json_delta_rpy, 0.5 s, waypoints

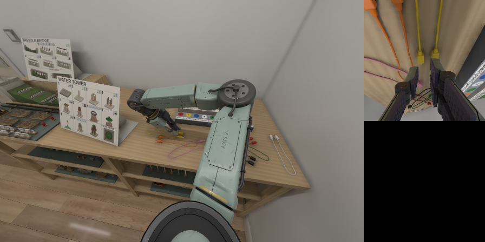R 663 113 60, 15 -56 -81, 98 -4 21, 18. Base. Camera 238 13 533, 72 11 -68, 15 -99 0

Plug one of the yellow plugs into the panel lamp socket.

{"arm": {"position": {"x": -1.1, "y": -4.2, "z": -33.3}, "rotation": {"roll": -5.8, "pitch": -3.0, "yaw": -0.6}}, "base": {"forward": -0.1, "left": -0.1, "turn_left": 0.0}}
